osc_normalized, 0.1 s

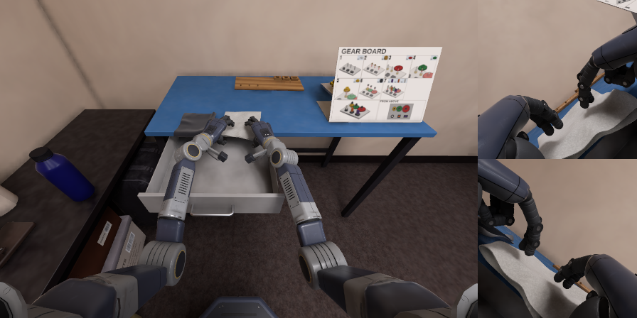R 732 -51 834, 66 25 -70, 66 24 71, 82, tips 15 -2 124, 23 95 125, 6 95 125, -10 40 66, -21 39 59. L 725 49 847, 63 -31 -71, -63 32 -70, 62, tips 15 -8 124, 24 -85 125, 7 -85 125, -10 -40 66, -22 -40 59. Base. Head 0 46. Camera 115 0 1322, 70 0 -72, 0 -100 0

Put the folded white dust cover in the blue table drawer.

[0.042, 0.009, -0.001, 0.000, 0.000, 0.000, -0.71, 0.000, 0.000, 0.000, 0.000, 0.000, 0.000, 0.000, 0.000, 0.000, 0.000, 0.000, 0.000, 0.000, 0.000, 0.000, 0.036, -0.009, 0.000, 0.000, 0.000, 0.000, -0.28, 0.000, 0.000, 0.000, 0.000, 0.000, 0.000, 0.000, 0.000, 0.000, 0.000, 0.000, 0.000, 0.000, 0.000, 0.000, 0.000, 0.000, 0.000, 0.000, 0.000]
